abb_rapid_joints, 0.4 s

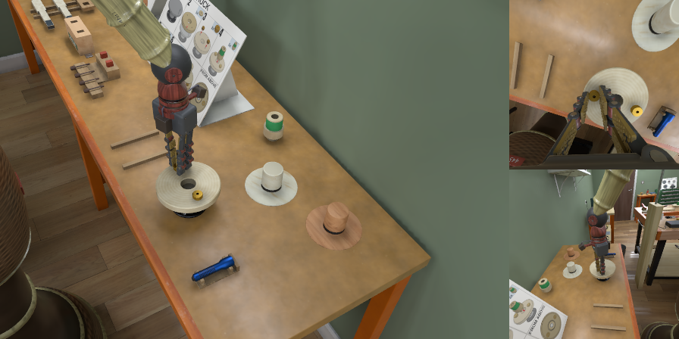R joints 19 20 39 90 0 32 139, 546 -176 947, -1 0 -100, 37 -93 0, 22. Torso joints 333. Camera 208 -961 1790, 41 57 -71, 84 -54 5
MoveAbsJ [19.0,19.7,38.7,89.9,-0.1,31.8,139.2], vmax, fine, tool0;
g_MoveTo 22.1;
Set_torso [332.7];

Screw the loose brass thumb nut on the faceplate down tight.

MoveAbsJ [19.1,19.5,38.7,89.9,-0.1,31.8,167.9], vmax, fine, tool0;
g_MoveTo 32.3;
